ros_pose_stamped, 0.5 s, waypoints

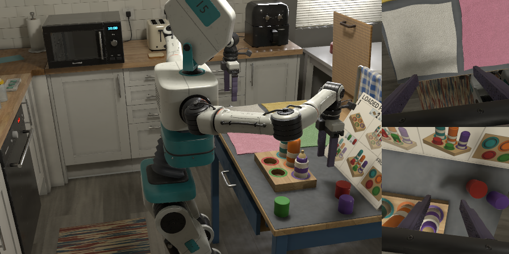R 508 -263 974, 1 1 -100, 1 -100 -1, 68. L 310 349 1020, 0 0 -100, 0 -100 0, 128. Base. Camera -201 -1597 1776, 14 90 -42, 98 -17 -3
right_pose: {position: {x: 0.5080, y: -0.2635, z: 0.9737}, orientation: {x: -1.000, y: -0.004, z: -0.003, w: 0.003}}
right_gripper: {position: 0.0681}
left_pose: {position: {x: 0.3098, y: 0.3490, z: 1.0199}, orientation: {x: 1.000, y: 0.000, z: 0.000, w: 0.001}}
left_gripper: {position: 0.1280}
base: {forward: 0.0000, left: 0.0000, turn_left: 0.000}

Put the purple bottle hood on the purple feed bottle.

right_pose: {position: {x: 0.5110, y: -0.4270, z: 0.9286}, orientation: {x: -1.000, y: -0.003, z: -0.003, w: 0.000}}
left_pose: {position: {x: 0.3098, y: 0.3491, z: 1.0199}, orientation: {x: 1.000, y: 0.000, z: 0.000, w: 0.000}}
base: {forward: -0.0001, left: 0.0000, turn_left: 0.000}
